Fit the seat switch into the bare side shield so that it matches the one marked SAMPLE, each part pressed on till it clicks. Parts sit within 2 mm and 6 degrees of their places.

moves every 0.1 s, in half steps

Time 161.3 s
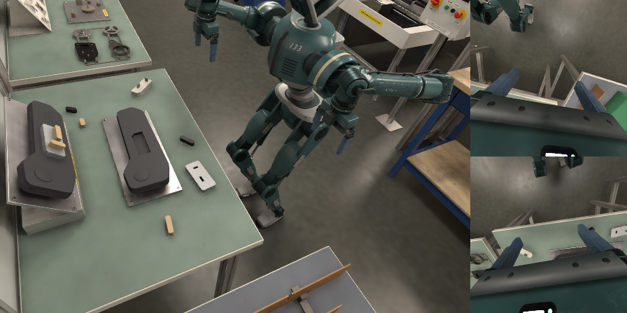C548 R489660528500600501552500414110e473638593 L592669431500600500551500414110e664624450

R500500500500500500460
R492504503500516500460e503488514
R480512505500540500460e507470532
R457526511500560500465e512456547
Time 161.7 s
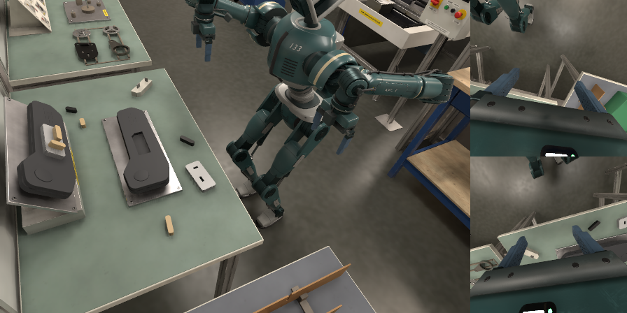C548 R486662528500600501535501406086e474635596 L592669431500600500551500414110e664624450

R435540514498572501500e515460554
R418550520498576501500e508488548
R412552522500576500500e501512532
R411554523500576500500e497520522
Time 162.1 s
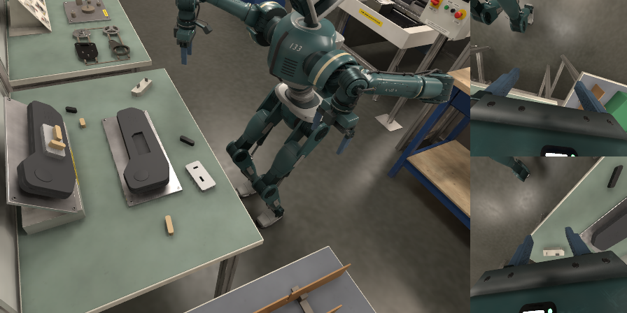C548 R469672533501600500480501402064e476632605 L592669431500600500551500414110e664624450

R412556521501576502500
R412556522501578502500
R414554522498576501500
R412556522498576501500
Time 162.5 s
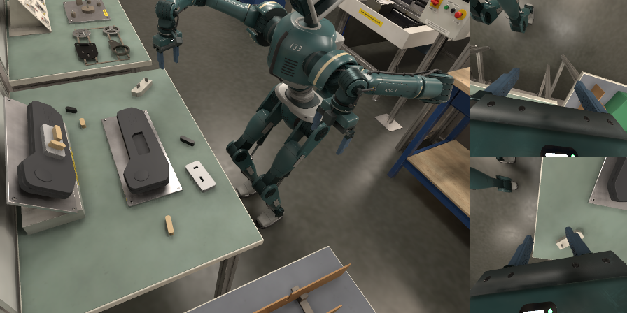C548 R450684537501600500430500428064e475637608 L592670431500600500551500414110e664624450

R412556522501576502500
R414558520501576502500
R416558519499576503500
R420558520501576502500
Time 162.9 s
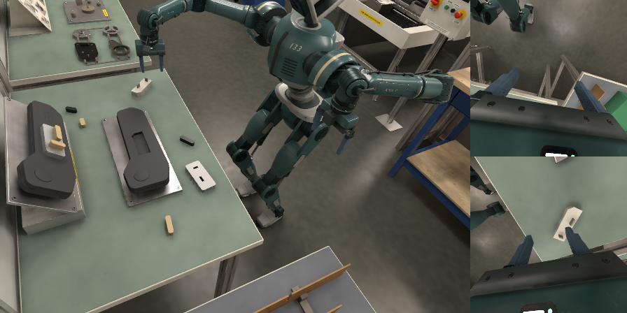C548 R432696542500600500403500478064e473643605 L592669431500600500551500414110e664624450

R428556517501576502500
R441550512499572503500
R455546510498566501500
R472536506500546500500
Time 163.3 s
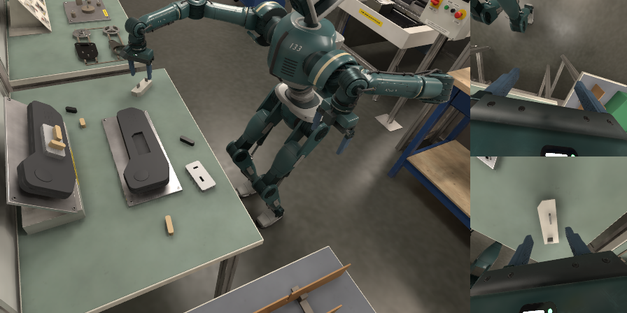C548 R420707545501600500404501528064e472648599 L592669431500600499551500414110e664624450

R489526500501520502500
R497514499
R500508500
R500504500500500500500
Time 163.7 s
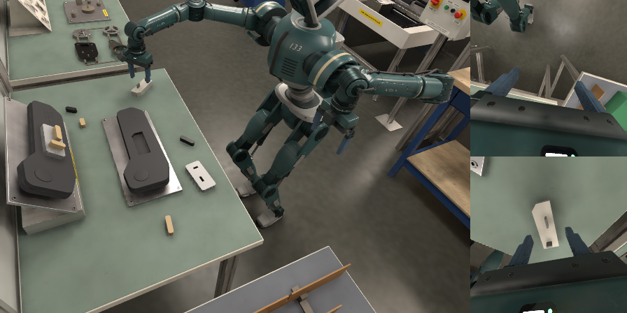C548 R420710545500600500405500532064e472650598 L592669431500600500551500414110e664624450

hold
hold
R503522497
R506542494500500500487
R504546494
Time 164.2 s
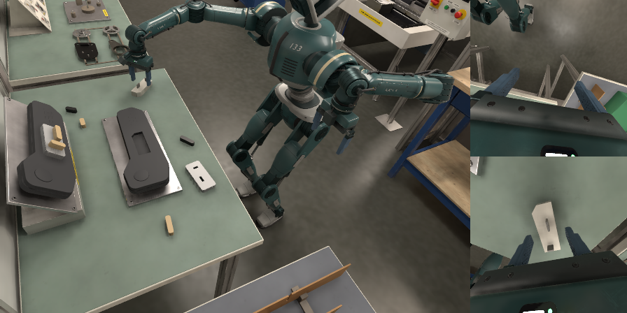C548 R420714544500600501405500532062e472652598 L592670431500600500551500414110e664624450

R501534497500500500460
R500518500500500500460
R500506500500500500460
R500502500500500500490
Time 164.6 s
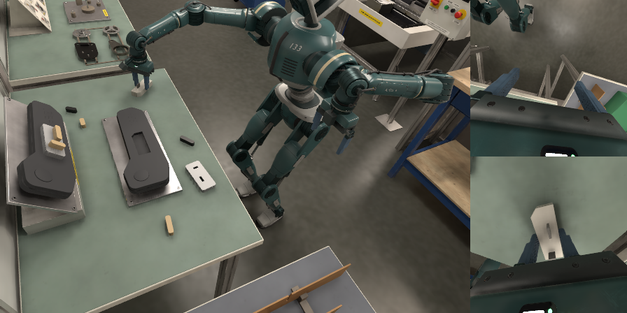C548 R420719544500600501405500532039e472654597 L592669431500600500551500414110e664624450

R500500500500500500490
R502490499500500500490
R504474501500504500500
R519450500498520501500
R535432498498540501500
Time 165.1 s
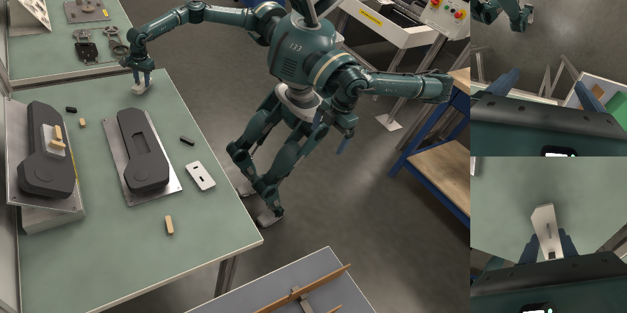C548 R422713544500600500408500538039e472651600 L592670431500600500551500414110e664624450

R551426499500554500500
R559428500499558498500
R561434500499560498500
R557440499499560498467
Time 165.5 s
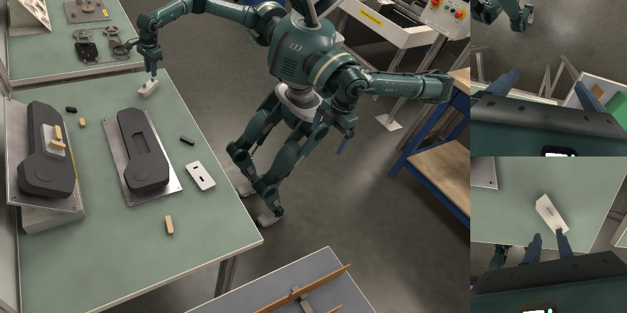C548 R434698544499600500430500572029e474644608 L592670431500600500551500414110e664624450

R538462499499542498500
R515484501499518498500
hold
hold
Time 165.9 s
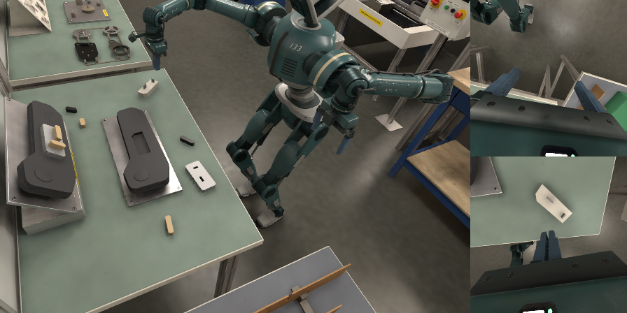C548 R439693544500600500445500584000e474642610 L592670431500600500551500414110e664624450

hold
R492512501500478500540
R481526500502456499540
R468544501502442499540
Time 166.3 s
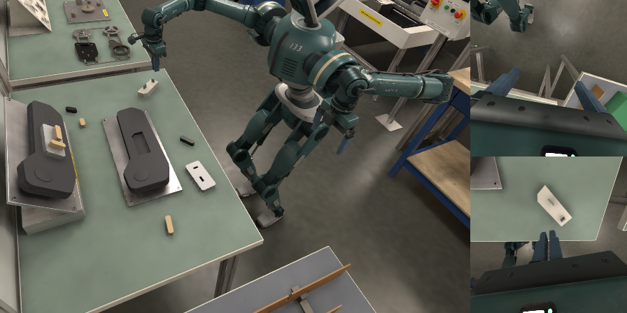C548 R437696544500600500433500574010e474643609 L592669431500600500551500414110e664624450

R462556501500438500540
R462556501500440500540
R468546501501448502536
R480532498501468502500
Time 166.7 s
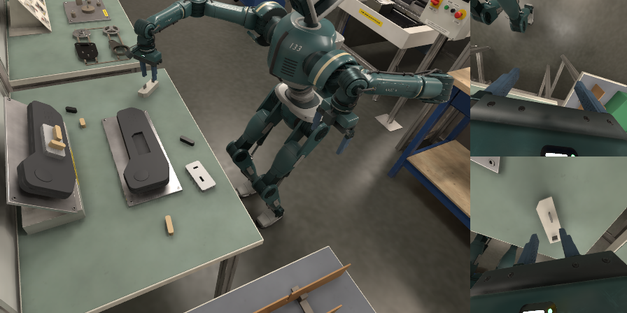C548 R429706544500600500408500540046e473649605 L592669431500600500551500414110e664624450

R492520501
R496510501
R498506501500500500500
R500502500
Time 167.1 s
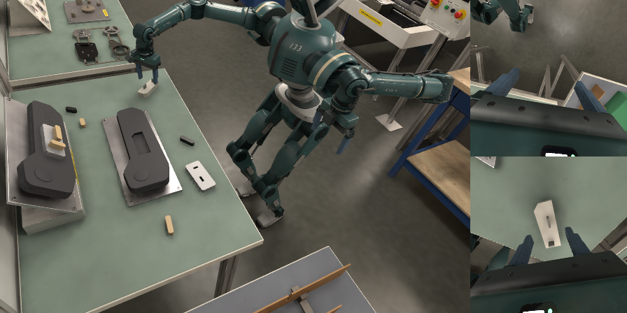C548 R428709544500600501407500535064e472650604 L592669431500600500551500414110e664624450

hold
hold
hold
R499522498
R499542496500498500487
